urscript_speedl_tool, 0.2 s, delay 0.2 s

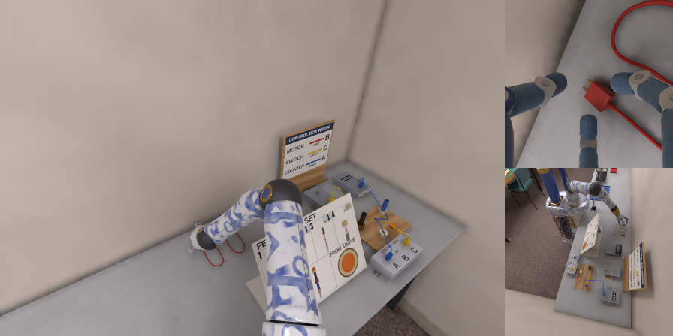R -213 799 660, -31 73 61, 34 68 -64, 45, tips 0 -31 146, 27 16 146, -27 15 146. Base. Head -33 35. Camera 1622, 0 57 82, 100 0 0

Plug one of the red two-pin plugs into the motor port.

speedl(in_tool([-0.005, 0.029, 0.042, 0.01, -0.03, -0.01]), a=5)
rq_move(173)
set_thumb([0.000, 0.000, 0.000])
set_index([0.000, 0.000, 0.000])
set_middle([0.000, 0.000, 0.000])
set_base([0.000, 0.000, 0.00])
set_head([0.00, 0.00])
